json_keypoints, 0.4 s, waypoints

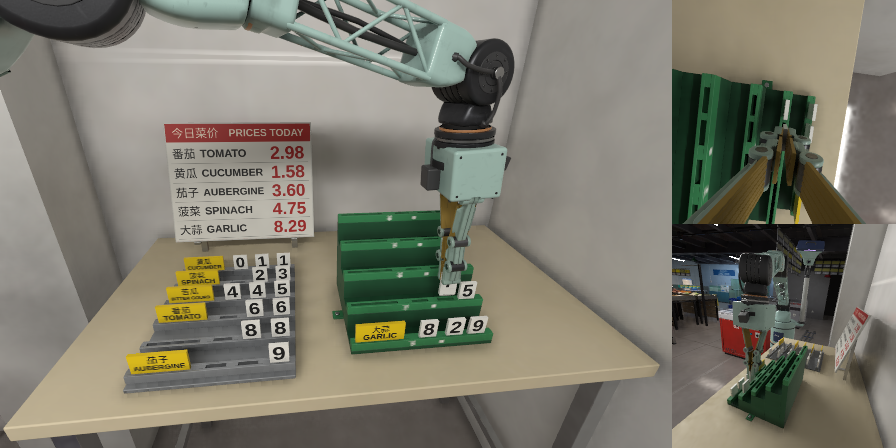R 1062 280 121, 7 0 -100, 0 -100 0, 5. Base. Camera 783 -219 456, 11 90 -41, 99 -12 1
{"arm": {"points": [1053.8, 280.5, 241.0, 1062.1, 292.5, 121.3, 1062.1, 267.9, 121.3]}, "base": [0.0, 0.0, 0.000]}

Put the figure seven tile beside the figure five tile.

{"arm": {"points": [1053.3, 281.7, 238.3, 1061.5, 291.5, 118.6, 1061.5, 271.5, 118.6]}, "base": [0.2, 0.0, 0.000]}
